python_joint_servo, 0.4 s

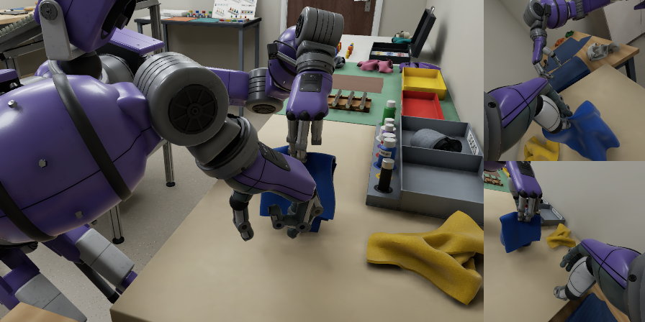R joints 132 62 -77 106 100 -70 15, 525 -177 163, -10 14 -99, 82 57 0, 41, tips 15 19 124, 24 75 125, 6 75 125, -10 40 66. L joints 110 30 -45 96 95 -90 -22, 514 35 165, 4 -6 -100, -10 99 -7, 2, tips 11 -32 124, 23 -47 125, 7 -49 125, -10 -43 56. Torso joints 302. Base. Camera 629 -566 455, -30 84 -45, 94 34 0
right.servo_j([2.306, 1.074, -1.340, 1.850, 1.747, -1.222, 0.260])
right.gripper.move(0.041)
right.move_thumb(0.015, 0.019, 0.124)
right.move_index(0.024, 0.075, 0.125)
right.move_middle(0.006, 0.075, 0.125)
right.move_ring(-0.010, 0.040, 0.066)
left.servo_j([1.918, 0.524, -0.779, 1.683, 1.655, -1.573, -0.378])
left.gripper.move(0.002)
left.move_thumb(0.011, -0.032, 0.124)
left.move_index(0.023, -0.047, 0.125)
left.move_middle(0.007, -0.049, 0.125)
left.move_ring(-0.010, -0.043, 0.056)
torso.move(0.302)
base.move(0.000, 0.000, 0.000)

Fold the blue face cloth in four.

left.servo_j([1.960, 0.513, -0.761, 1.651, 1.669, -1.594, -0.378])
left.gripper.move(0.000)
left.move_thumb(0.018, -0.063, 0.112)
left.move_index(0.019, -0.034, 0.118)
left.move_middle(0.005, -0.036, 0.118)
left.move_ring(-0.010, -0.042, 0.056)
